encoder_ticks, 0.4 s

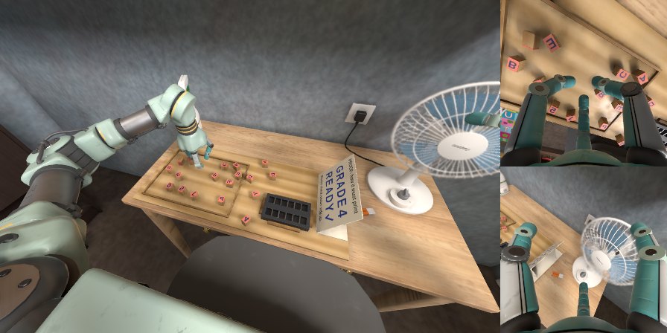R joints 48 73 0 135 -124 91 -77, 448 -314 388, 84 36 -41, 33 -93 -15, 142, tips 0 -82 147, 71 41 147, -71 41 147. L joints 67 55 -61 106 -148 122 -30, 500 328 83, 13 2 -99, 83 -55 10, 30, tips 0 23 146, 20 -11 147, -20 -11 147. Torso joints 272. Base. Head 16 47. Camera 101 22 547, 66 19 -73, 28 -96 0
2599,2879,2050,3583,638,3081,1169,142,0,-82,147,71,41,147,-71,41,147,2811,2675,1359,3254,363,3439,1702,30,0,23,146,20,-11,147,-20,-11,147,272,0,0,2048,2233,2579

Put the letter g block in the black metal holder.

2598,2878,2050,3583,637,3081,1169,142,0,-82,147,71,41,147,-71,41,147,2704,2734,1481,3242,335,3399,2175,30,0,24,146,20,-11,147,-20,-11,147,272,0,0,2048,2233,2579
